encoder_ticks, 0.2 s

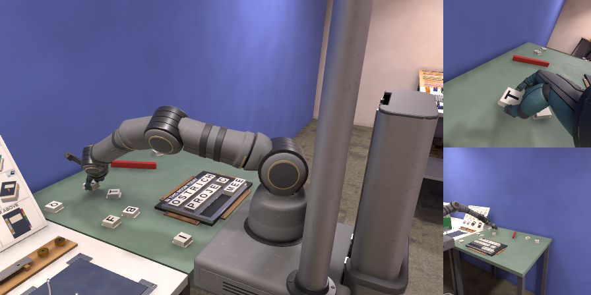R joints -21 71 -32 60 -24 30 130, 704 -58 43, 54 5 -84, 10 -100 0, 18, tips 13 18 104, 13 60 105, 5 37 58. Torso joints 555. Base. Camera -136 708 587, 41 -84 -35, -89 -45 3
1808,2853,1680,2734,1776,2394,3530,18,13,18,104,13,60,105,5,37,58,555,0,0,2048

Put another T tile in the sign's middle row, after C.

1763,2749,1614,2971,1750,2263,3553,3,15,29,102,14,49,103,5,37,55,555,0,0,2048
